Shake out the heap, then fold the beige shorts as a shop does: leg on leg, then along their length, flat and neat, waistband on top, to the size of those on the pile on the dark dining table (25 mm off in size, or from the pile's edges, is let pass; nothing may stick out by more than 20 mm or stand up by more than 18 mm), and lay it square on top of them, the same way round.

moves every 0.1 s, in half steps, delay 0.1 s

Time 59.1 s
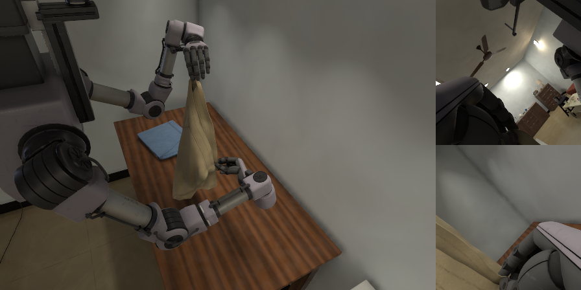C540 R507670423406518530530500595000t515546621i521556626m505555624r489550622l471551610e472664350 L485589435520570431504570572000t517453621i521443625m505444625r489448622l471447609e437638474

Rm500492496l500499500
Rt504523488i498480491m500491496r500498500
Rl500498500
Rt504523488i498479491
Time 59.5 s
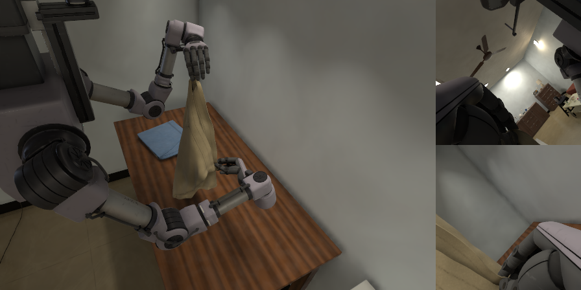C540 R507670423406518530530500595000t515546621i521555626m505555625r489549622l471551610e472664350 L485589435520570431504570572000t517453621i521443625m505444625r489449622l471447609e437638474

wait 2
Rt504524488
hold
Rm500491496
Rt504524487i498478490r500499499
Rm500490495l500499500
hold
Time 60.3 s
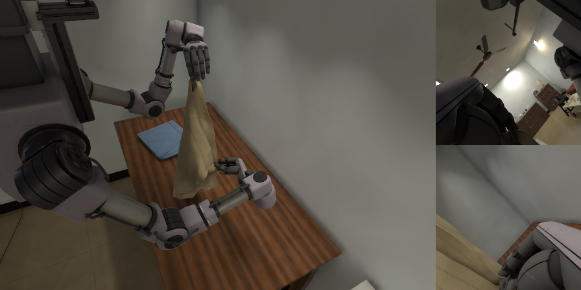C540 R507670423406518530530500595000t515546622i521555626m505554625r489548622l471549610e472664350 L485589435520570431504570572000t517453621i521443625m505444625r489449622l471447609e437638474

hold
hold
hold
hold
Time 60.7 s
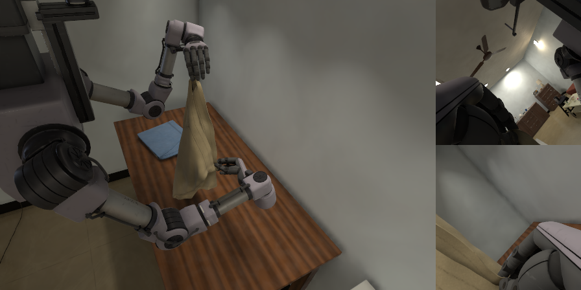C540 R507670423406518530530500595000t515546622i521555626m505554625r489547621l472548610e472664350 L485589435520570431504570572000t517453621i521443625m505444625r489449622l471447609e437638474

hold
hold
hold
hold
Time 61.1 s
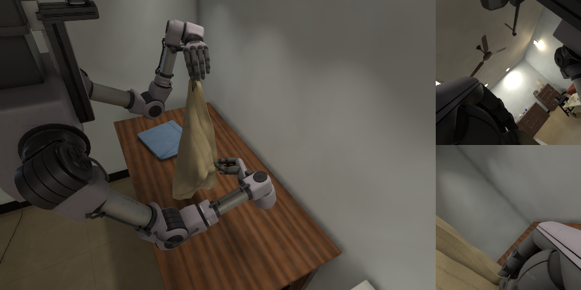C540 R507670423406518530530500595000t515546622i521555626m505554625r489547621l472548610e472664350 L485589435520570431504570572000t517453621i521443625m505444625r489449622l471447609e437638474

hold
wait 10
Rt503521489i499482492m500493496r500503501l499503500
Rt501499499i500501498m500509500r499513503l497515503
Rt500470504i502521501m500522501r497530502l494530502
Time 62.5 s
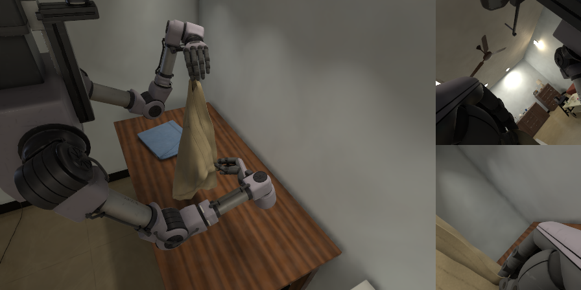C540 R507670423406518530530500595000t515546621i521555626m505555625r489549622l471550610e472664350 L485589435520570431504570572000t517453621i521443625m505444625r489449622l471447609e437638474

Rt500459503i503533499m500532500r497538500l494530500
Rt500460502i503530499m500526500r497527498l495522498
Rt500480499m500515499
Rr500505499l498508498
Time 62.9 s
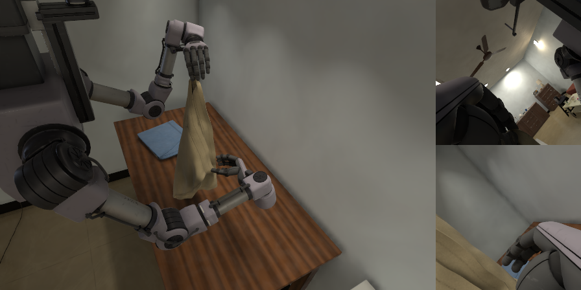C540 R507670423406518530530500595059t515510625i524585626m505584626r486585623l465580611e472664350 L485589435520570431504570572000t517453621i521443625m505444625r489449622l471447609e437638474

Ri500501500l499506498
Rl499504499
Rt500501500
R498500501
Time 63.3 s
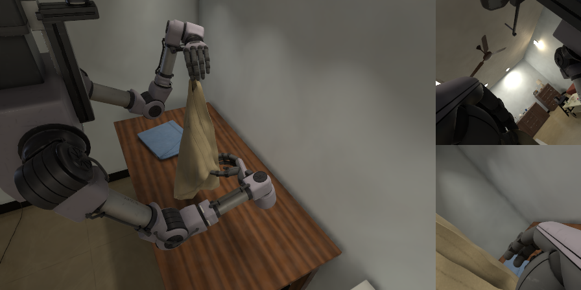C540 R507670423406518530530500595072t515503624i524590625m505589625r485589622l463588609e472664350 L485589435520570431504570572000t517453621i521443625m505444625r489449622l471447609e437638474

R496500500
R494502502
R493502504
R492502505
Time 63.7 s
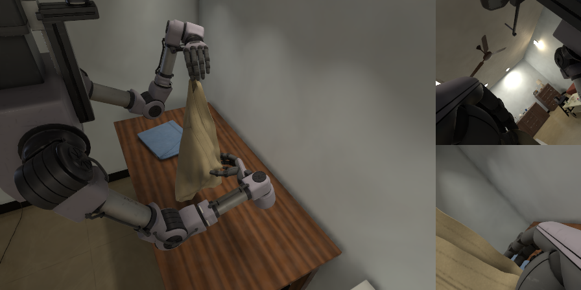C540 R506671423406518530530500595071t515504624i524590625m505589625r485590622l463590609e471664350 L485589435520570431504570572000t517453621i521443625m505444625r489449622l471447609e437638474

R493502504
R492502503
R492500503
R495500503
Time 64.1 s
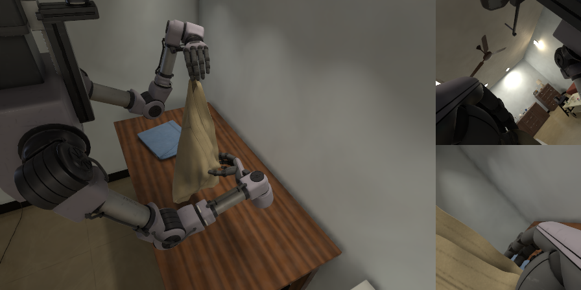C540 R504671424406518530530500595071t515504624i524590625m505589625r485590622l463590609e469665350 L485588435520570431504570572000t517453621i521443625m505444625r489449622l471447609e437638474

hold
R500500500
hold
hold
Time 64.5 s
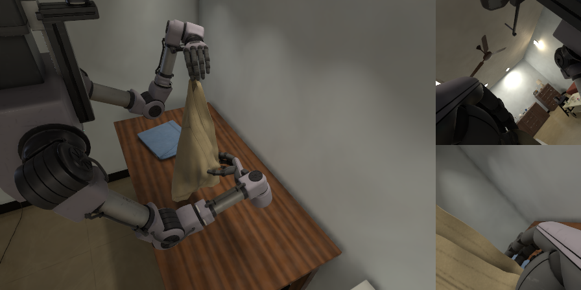C540 R503671424406518530530500595071t515504624i524590625m505589625r485590622l463590609e469665350 L485588435520570431504570572000t517453621i521443625m505444625r489449622l471447609e437638474

hold
hold
hold
hold
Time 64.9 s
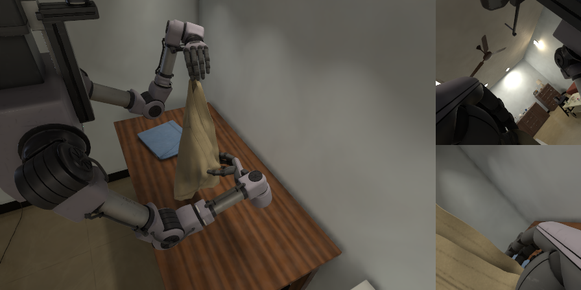C540 R503671424406518530530500595071t515504624i524590625m505589625r485590622l463590609e469665350 L485589435520570431504570572000t517453621i521443625m505444625r489449622l471447609e437638474

hold
hold
hold
hold
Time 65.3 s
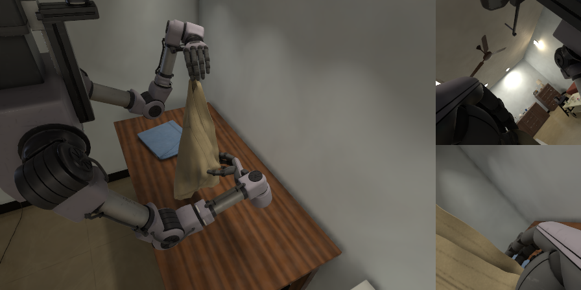C540 R503671424406518530530500595071t515504624i524590625m505589625r485590622l463590609e469665350 L485589435520570431504570572000t517453621i521443625m505444625r489449622l471447609e437638474

hold
hold
hold
hold
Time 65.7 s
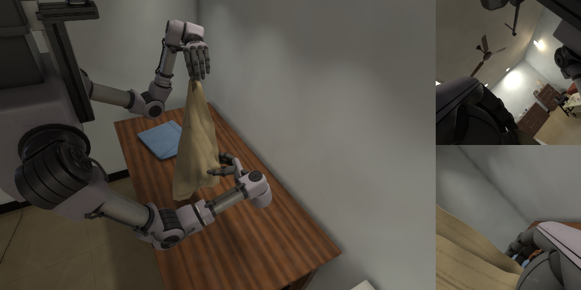C540 R503671424406518530530500595071t515504624i524590625m505589625r485590622l463590609e469665350 L485589435520570431504570572000t517453621i521443625m505444625r489449622l471447609e437638474

hold
hold
hold
hold
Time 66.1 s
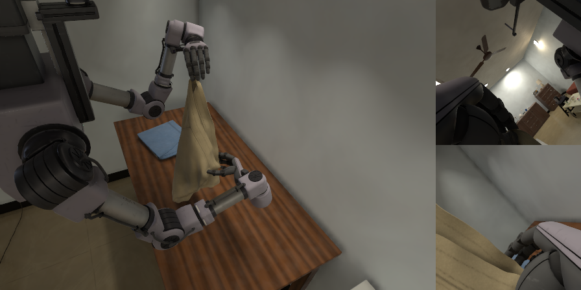C540 R503671424406518530530500595071t515504624i524590625m505589625r485590622l463590609e469665350 L485589435520570431504570572000t517453621i521443625m505444625r489449622l471447609e437638474

hold
hold
hold
hold
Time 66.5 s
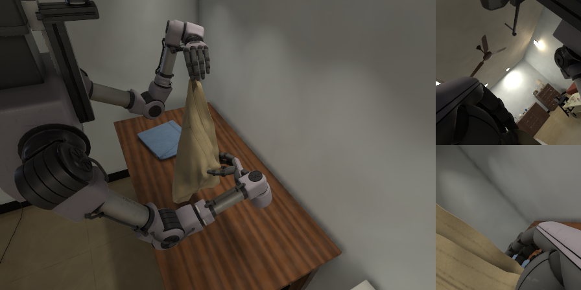C540 R503671424406518530530500595071t515504624i524590625m505589625r485590622l463590609e469665350 L485589435520570431504570572000t517453621i521443625m505444625r489449622l471447609e437638474

hold
hold
hold
hold
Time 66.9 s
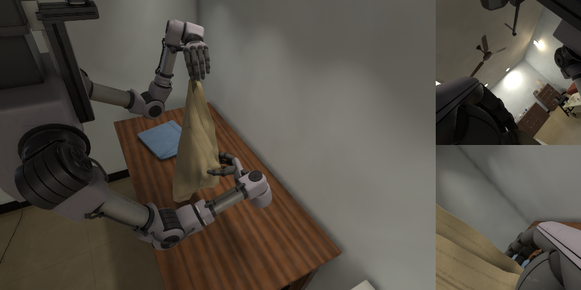C540 R503671424406518530530500595071t515504624i524590625m505589625r485590622l463590609e469665350 L485589435520570431504570572000t517453621i521443625m505444625r489449622l471447609e437638474

hold
hold
hold
hold
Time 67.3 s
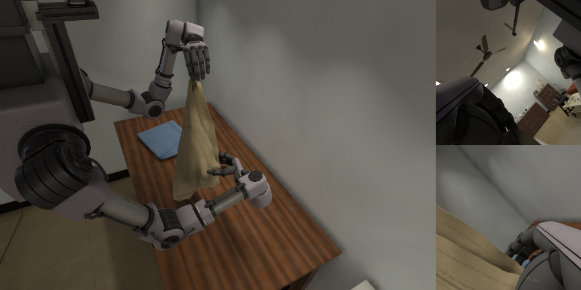C540 R503671424406518530530500595071t515504624i524590625m505589625r485590622l463590609e469665350 L485589435520570431504570572000t517453621i521443625m505444625r489449622l471447609e437638474

hold
hold
hold
hold
hold
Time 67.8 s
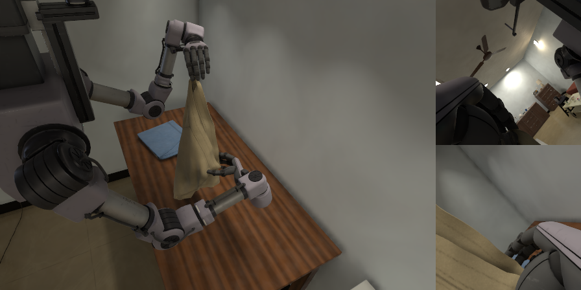C540 R503671424406518530530500595071t515504624i524590625m505589625r485590622l463590609e469665350 L485589435520570431504570572000t517453621i521443625m505444625r489449622l471447609e437638474

hold
hold
hold
hold
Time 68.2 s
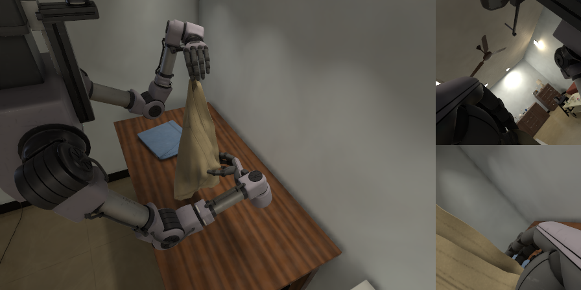C540 R503671424406518530530500595071t515504624i524590625m505589625r485590622l463590609e469665350 L485589435520570431504570572000t517453621i521443625m505444625r489449622l471447609e437638474

hold
hold
R499500498t500503500i500497500m500499500r500499500l500499500
R498500497t500506500i500496500r500496500l501496501
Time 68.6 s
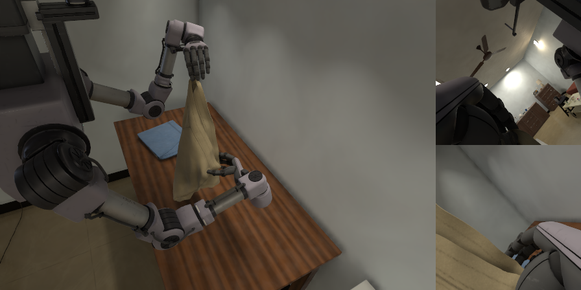C540 R503671424406518530530500595071t515504624i524590625m505589625r485590622l463590609e469665350 L485589435520570431504570572000t517453621i521443625m505444625r489449622l471447609e437638474

R498500494t501518500i499491501m500495500r501493500l501494500
R497500492t502530496i499484499m500491499r501493500l501494500
R497500492t502535493i498481498m500488499r501494500l501494500
R497500495t502528491i499481496m500486498r501493500l501494500
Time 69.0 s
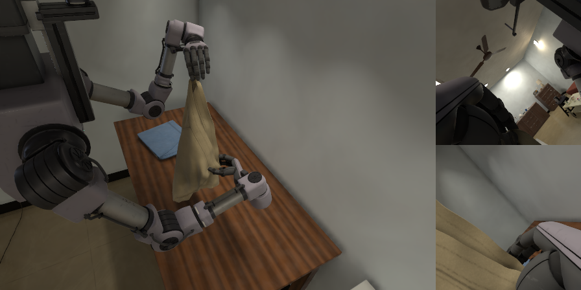C540 R503671423406518530530500595029t517533621i523573624m505580624r486582622l465582609e468666349 L485589435520570431504570572000t517453621i521443625m505444625r489449622l471447609e437638474

R497500495t500512497i499488498m500488499r501491500l502492500
R497500495t500500501i500495500r501491500l502492500
R498502494t499491504i500501501m500498501r500495500l501496500
R498500494t499485505i500505502l500498500
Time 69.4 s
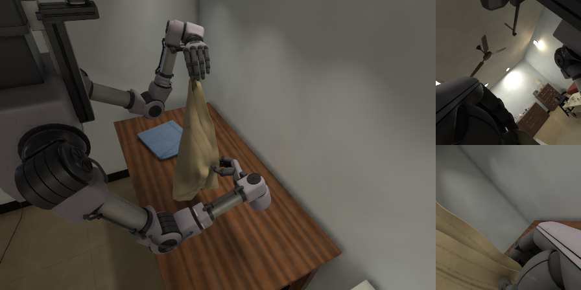C540 R502671421406518530530500595010t517541620i522564624m505569624r487572622l467573609e468667348 L485589435520570431504570572000t517453621i521443625m505444625r489449622l471447609e437638474

R498500494t498481505i501508502m500503502
R498500494t499488503i500504501m500499501r500498500l501497500
R498500494
R496500493t500501500i500498500m500499500r500498500l500499500
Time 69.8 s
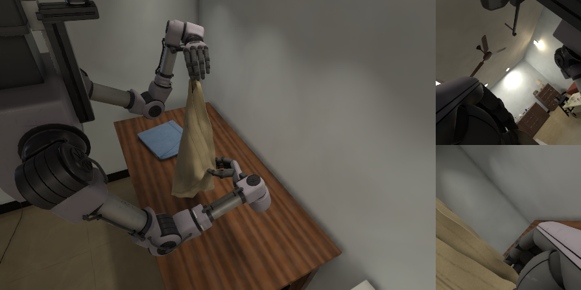C540 R502671420406518530530500595030t515525624i523570625m505570625r487571622l467571609e467667347 L485589435520570431504570572000t517453621i521443625m505444625r489449622l471447609e437638474

R496500493t500503500i500497500m500497500r500496500l501497500
R498500494t500511498i500496499m500497499r501494500l501495500
R498500494t502522493i499490497m500494498l501494500
R498500494t503531487i499484495m500491497r500496500
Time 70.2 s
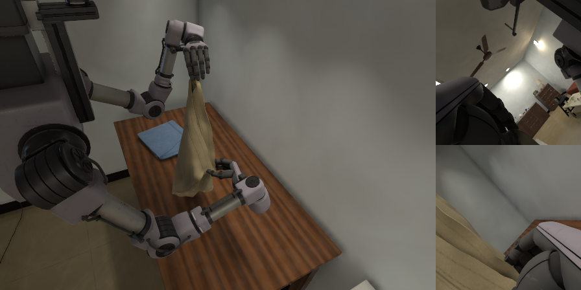C540 R501671419406518530530500595015t516536622i522564624m505566624r488565622l468566609e467668345 L485588435520570431504570572000t517453621i521443625m505444625r489449622l471447609e437638474

R497500495l501497500
R497500495t502515493i499490497m500494498r500497500l501497500
R498500494m500495499r500497500
R498500494t502514494i499487496m500494499r500497500l501497500
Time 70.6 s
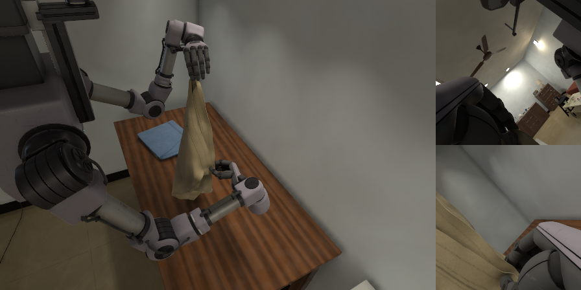C540 R501671417406518530530500595000t516547618i522561624m505561623r488561622l469562609e466668344 L485589435520570431504569572000t517453621i521443625m505444625r489449622l471447609e437638474

R498500494r500497500
R497500495t502515493i499485495m500493498r500497500l501497500
R498500497t502516493r500497500
Rt502516492i499484494l500498500
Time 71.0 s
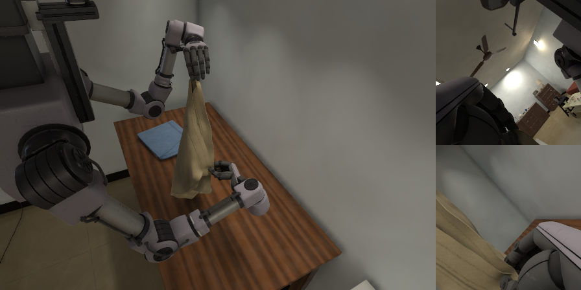C540 R500671416406518530530500595000t516547619i522561624m505559624r488558622l469559610e466669343 L485589435520570431504570572000t517453621i521443625m505444625r489449622l471447609e437638474

Rt502517491m500493497r500498500l500498500
Ri499483494m500492497
hold
Rt503517491l500499500
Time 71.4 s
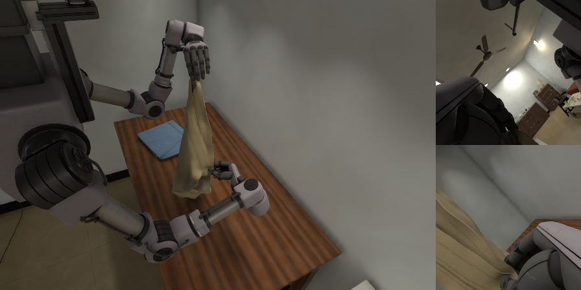C540 R500671416406518530530500595000t516548619i522561625m505559624r488556622l470557609e465669343 L485589435520570431504570572000t517453621i521443625m505444625r489449622l471447609e437638474

Rt503518491i499483493m500492497r500499500
Ri499482493l500499500
Rm500492497
Rt503519490r500499499l500499500
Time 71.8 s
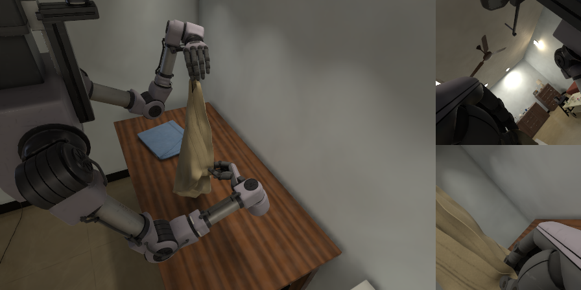C540 R500671416406518530530500595000t516548620i522561625m505559625r489555622l470556609e465669343 L485589435520570431504570572000t517453621i521443625m505444625r489449622l471447609e437638474

Rm500491496
Rr500499500
hold
hold
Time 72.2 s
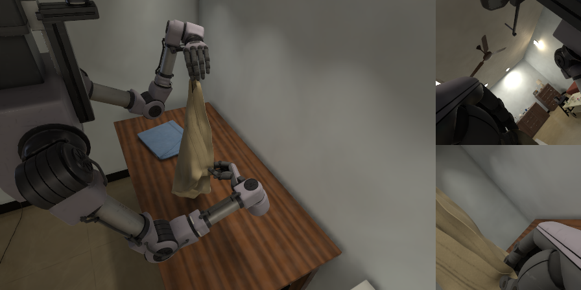C540 R500671416406518530530500595000t516548620i522561625m505558625r489554622l470556609e465669343 L485589435520570431504570572000t517453621i521443625m505444625r489449622l471447609e437638474

hold
hold
hold
hold
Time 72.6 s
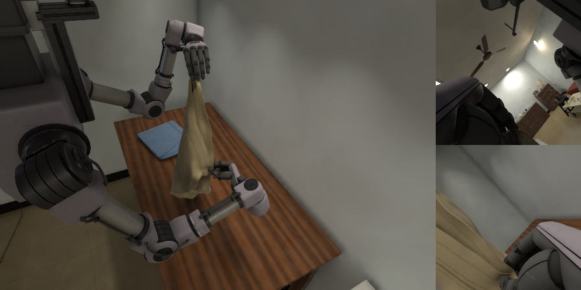C540 R500671416406518530530500595000t516548620i522561625m505558625r489554622l470555609e465669343 L485589435520570431504570572000t517453621i521443625m505444625r489449622l471447609e437638474

hold
hold
hold
hold
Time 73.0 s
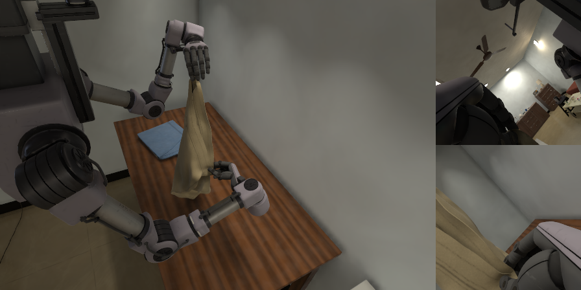C540 R500671416406518530530500595000t516548620i522561625m505558625r489554622l470555609e465669343 L485589435520570431504570572000t517453621i521442625m505443625r489449622l471447609e437638474

hold
hold
hold
hold
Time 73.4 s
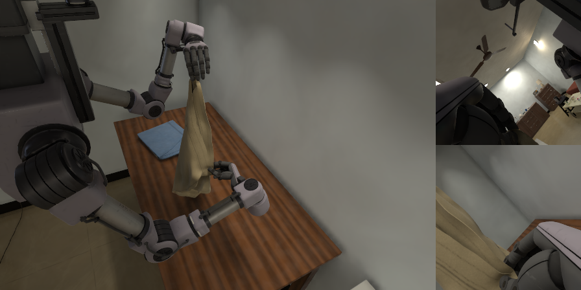C540 R500671416406518530530500595000t516548620i522561625m505558625r489554622l470555609e465669343 L485589435520570431504570572000t517453621i521442625m505443625r489449622l471447609e437638474

hold
hold
hold
hold
